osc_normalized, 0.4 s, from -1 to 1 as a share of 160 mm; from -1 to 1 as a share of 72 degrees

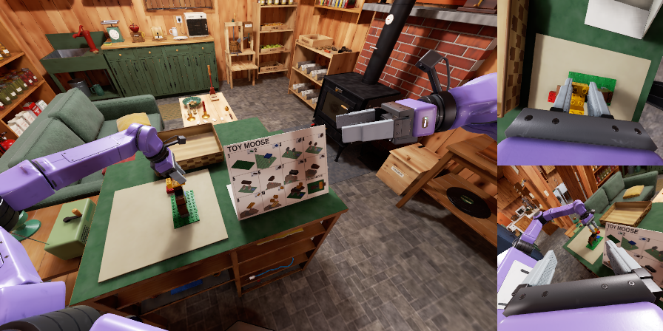R 491 -104 1313, -1 94 -33, 95 -10 -30, 94. L 543 374 992, 17 -26 -95, -83 -56 0, 30. Base. Camera 131 18 1522, 70 15 -70, 21 -98 0

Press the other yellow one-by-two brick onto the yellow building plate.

[0.000, 0.000, 0.000, 0.000, 0.000, 0.000, -1.00, 0.013, 0.009, -0.002, 0.000, 0.000, 0.000, 1.00, 0.000, 0.000, 0.000]
